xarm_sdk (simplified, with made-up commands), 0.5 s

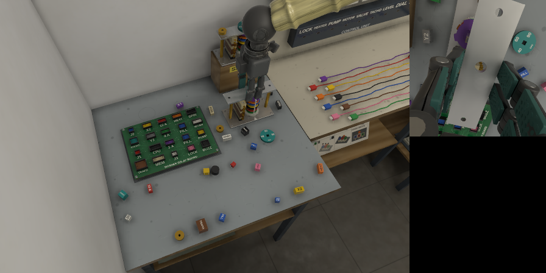R 742 -288 978, -1 0 -100, -90 43 1, 42. Base. Camera 396 245 1679, 39 -38 -84, -71 -70 -2
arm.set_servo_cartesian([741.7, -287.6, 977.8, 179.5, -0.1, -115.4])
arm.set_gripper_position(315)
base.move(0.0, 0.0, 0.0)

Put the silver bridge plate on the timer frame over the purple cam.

arm.set_servo_cartesian([752.2, -314.8, 970.3, 179.8, -0.2, -115.1])
arm.set_gripper_position(241)
